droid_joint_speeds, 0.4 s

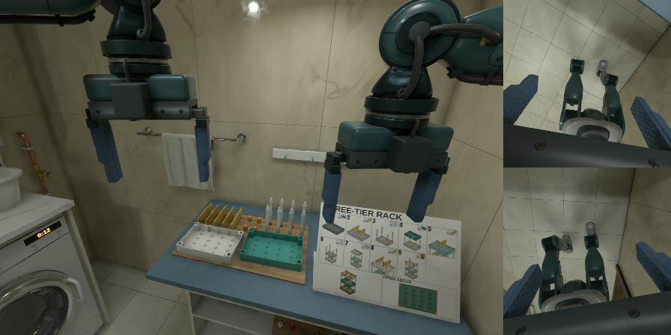R joints 139 41 -108 105 -52 97 -120, 378 -171 507, 0 0 -100, 0 -100 0, 110. L joints 145 27 -113 89 -43 97 -125, 397 120 560, 0 0 -100, 0 -100 0, 110. Torso joints 490. Base. Head -1 22. Camera 120 -1 677, 93 -1 -37, -1 -100 0

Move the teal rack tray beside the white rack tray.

[0.00, 0.00, 0.00, 0.00, 0.00, 0.00, 0.00, 0.00, 0.00, 0.00, 0.00, 0.00, 0.00, 0.00, 0.00, 0.00, 0.000, 0.232, -0.073, 0.131, 0.00, 0.00]
